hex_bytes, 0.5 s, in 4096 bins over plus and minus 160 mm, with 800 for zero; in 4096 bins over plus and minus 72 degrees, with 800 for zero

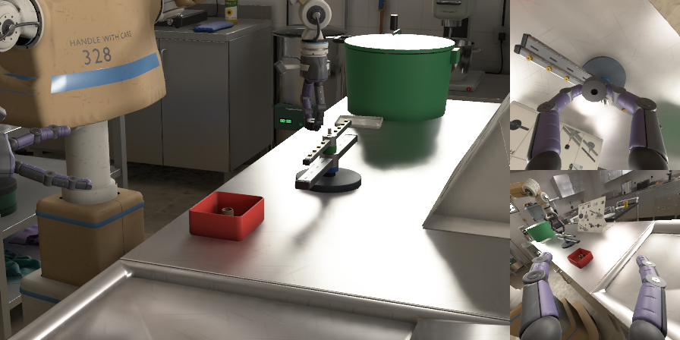R -287 362 1279, 89 14 44, 37 34 -86, 126, tips 0 -74 146, 0 74 147. L 125 435 1813, 0 100 0, -27 0 96, 30, tips 0 23 145, 0 -24 146. Base. Camera 585, 0 29 96, 100 0 0

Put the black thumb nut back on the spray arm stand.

8008008008008008000008008008008008008006078D98147FA7FB66FE05800800800800800800800800800
